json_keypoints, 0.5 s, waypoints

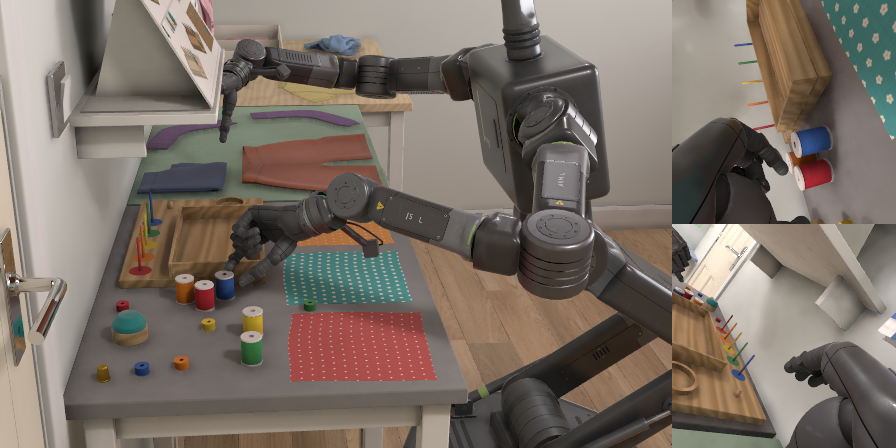R 641 -258 909, 27 50 -82, 39 72 57, 96, tips 15 -12 123, 21 106 124, 4 106 125, -13 107 122, -28 104 102. L 591 319 849, 74 31 -60, -39 92 0, 26, tips 15 -18 124, 15 -75 125, 6 -43 74, -10 -40 66, -21 -39 59. Base. Camera 580 1683 1478, -9 -92 -38, -99 10 0
{"right": {"points": [608.5, -318.5, 1007.7, 618.5, -300.0, 876.0, 664.2, -216.5, 942.3], "thumb": [15.0, -12.1, 123.1], "index": [21.1, 105.7, 124.2], "middle": [4.0, 106.3, 125.3], "ring": [-12.5, 106.7, 121.6], "little": [-28.2, 104.4, 102.2]}, "left": {"points": [502.1, 281.9, 920.6, 582.0, 340.4, 848.9, 599.8, 297.9, 848.9], "thumb": [15.4, -18.1, 124.3], "index": [15.2, -75.0, 125.2], "middle": [6.0, -43.5, 74.0], "ring": [-9.9, -40.0, 65.7], "little": [-20.8, -39.0, 59.3]}, "base": [0.0, 0.0, 0.000]}

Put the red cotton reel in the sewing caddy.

{"right": {"points": [608.1, -318.6, 1008.0, 618.1, -300.1, 876.4, 663.8, -216.6, 942.7], "thumb": [14.9, -12.0, 123.1]}, "left": {"points": [548.3, 277.5, 912.9, 633.8, 325.9, 840.6, 646.4, 283.4, 840.6], "thumb": [15.4, -19.1, 124.3], "index": [15.5, -74.0, 125.1], "middle": [6.0, -43.5, 75.0], "ring": [-9.9, -40.0, 66.7], "little": [-20.9, -39.0, 59.8]}}
